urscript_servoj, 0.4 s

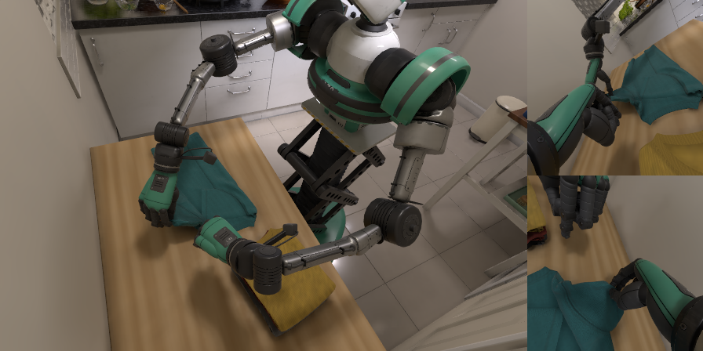R joints 79 18 -83 66 69 -45 8, 631 27 852, 2 5 -100, 75 66 5, 0, tips 16 45 121, 20 59 125, 4 58 125, -12 52 122, -27 55 110. L joints 44 31 -23 76 91 -77 -67, 566 152 881, 8 -33 -94, -20 92 -34, 0, tips 21 -45 80, 17 -48 124, 6 -44 75, -10 -40 66, -22 -39 59. Torso joints 250. Base. Camera 687 429 1485, -43 -49 -76, -83 55 11
servoj([1.3703, 0.3176, -1.4414, 1.1532, 1.2128, -0.7814, 0.1405]) # right
rq_move(255) # right
set_thumb([0.016, 0.045, 0.121]) # right
set_index([0.020, 0.059, 0.125]) # right
set_middle([0.004, 0.058, 0.125]) # right
set_ring([-0.012, 0.052, 0.122]) # right
set_little([-0.027, 0.055, 0.110]) # right
servoj([0.7677, 0.5455, -0.4005, 1.3206, 1.5839, -1.3457, -1.1616]) # left
rq_move(255) # left
set_thumb([0.021, -0.045, 0.080]) # left
set_index([0.017, -0.048, 0.124]) # left
set_middle([0.006, -0.044, 0.075]) # left
set_ring([-0.010, -0.040, 0.066]) # left
set_little([-0.022, -0.039, 0.059]) # left
set_torso([0.250])
set_base([0.000, 0.000, 0.0000])

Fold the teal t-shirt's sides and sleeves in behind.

servoj([1.3732, 0.2829, -1.4182, 1.0776, 1.2462, -0.7651, 0.0765]) # right
set_thumb([0.019, 0.068, 0.109]) # right
set_index([0.020, 0.040, 0.117]) # right
set_middle([0.005, 0.049, 0.121]) # right
set_ring([-0.012, 0.053, 0.122]) # right
set_little([-0.027, 0.056, 0.110]) # right
set_thumb([0.022, -0.044, 0.080]) # left
set_index([0.017, -0.048, 0.125]) # left
set_little([-0.022, -0.039, 0.060]) # left
set_base([0.000, 0.000, 0.0003])
